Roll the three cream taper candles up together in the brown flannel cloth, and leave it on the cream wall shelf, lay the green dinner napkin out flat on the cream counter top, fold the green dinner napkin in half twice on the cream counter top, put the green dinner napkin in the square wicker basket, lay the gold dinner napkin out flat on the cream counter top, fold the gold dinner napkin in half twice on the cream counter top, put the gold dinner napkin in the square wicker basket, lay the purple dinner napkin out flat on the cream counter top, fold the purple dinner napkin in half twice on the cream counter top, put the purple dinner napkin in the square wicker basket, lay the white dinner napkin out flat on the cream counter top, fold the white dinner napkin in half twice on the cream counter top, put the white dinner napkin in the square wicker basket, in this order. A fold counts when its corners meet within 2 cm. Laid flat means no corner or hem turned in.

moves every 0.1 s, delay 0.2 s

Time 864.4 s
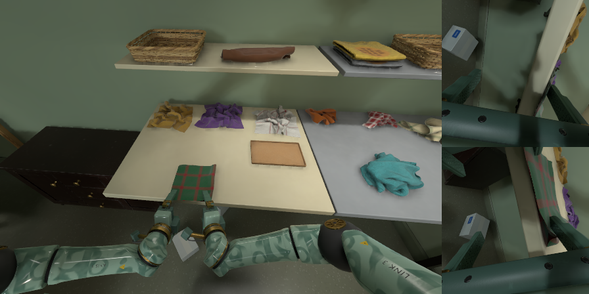C546 R482662327474543587504411545110e557602275 L452662327509545589505411545110e388599264 E506546

R500503493503500500500 L499504492504500500500
R499502493503500500500 L499503493503500500500
R499502495503500500500 L499503494502500499500
R500502497502500500500 L499503496501499499500
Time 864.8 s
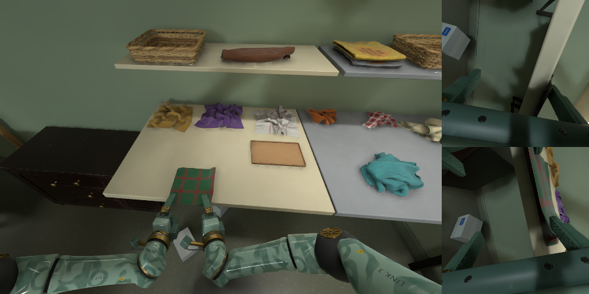C546 R481663325474535590504407537110e556604272 L451663325509537592504407537110e389601262 E506546

L500503497500499500500
hold
L499503498499500500500
hold
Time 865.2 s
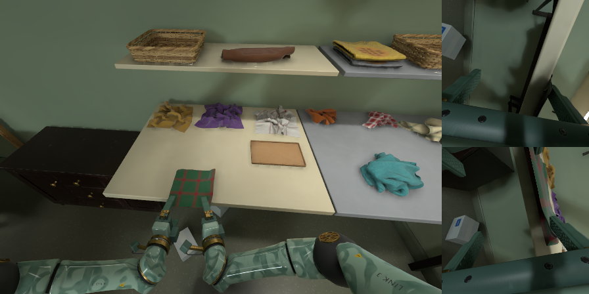C546 R481663323474532591503406534110e555606271 L451663323509533594503406533110e389602260 E506546

hold
L500502499
hold
hold
